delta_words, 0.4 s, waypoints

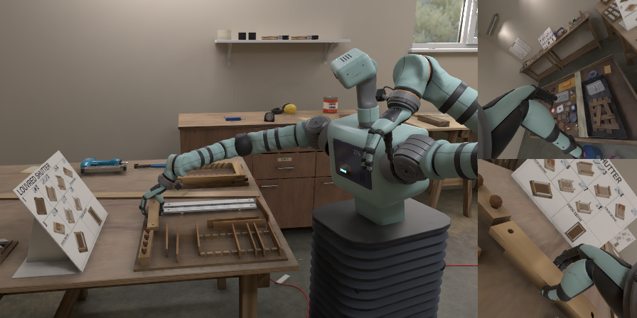R -316 602 1370, 0 100 0, -98 0 -18, 35, tips 13 14 105, 20 62 106, 5 62 106. L 294 241 817, 0 100 0, 74 -1 67, 81, tips 13 10 103, 18 -89 104, 3 -90 105. Base. Camera 1441, 0 28 96, 100 0 0

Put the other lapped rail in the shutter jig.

R up 1 close 17t501521495i499491498m500491497 L right 0 B500500500
